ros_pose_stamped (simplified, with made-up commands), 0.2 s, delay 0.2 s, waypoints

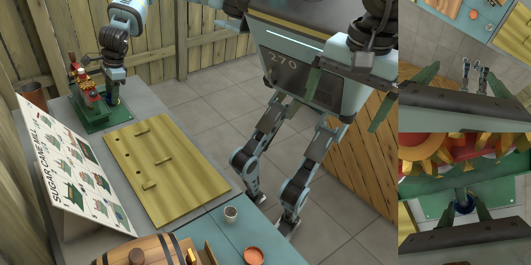R 443 -495 18, 21 -4 -98, -24 -97 -1, 44. L 386 206 316, 0 0 -100, 0 -100 0, 110. Base. Camera 876 307 641, -55 -49 -67, -68 73 2
right_pose: {position: {x: 0.4434, y: -0.4951, z: 0.0178}, orientation: {x: 0.987, y: -0.122, z: 0.105, w: 0.007}}
right_gripper: {position: 0.0438}
left_pose: {position: {x: 0.3859, y: 0.2060, z: 0.3157}, orientation: {x: 1.000, y: 0.001, z: 0.000, w: 0.000}}
left_gripper: {position: 0.1100}
base: {forward: 0.0000, left: 0.0000, turn_left: 0.000}

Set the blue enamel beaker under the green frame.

right_pose: {position: {x: 0.4431, y: -0.4952, z: 0.0169}, orientation: {x: 0.986, y: -0.127, z: 0.107, w: 0.009}}
right_gripper: {position: 0.0578}
left_pose: {position: {x: 0.3863, y: 0.2052, z: 0.3155}, orientation: {x: 1.000, y: 0.001, z: 0.000, w: 0.000}}
base: {forward: -0.0001, left: 0.0000, turn_left: 0.000}
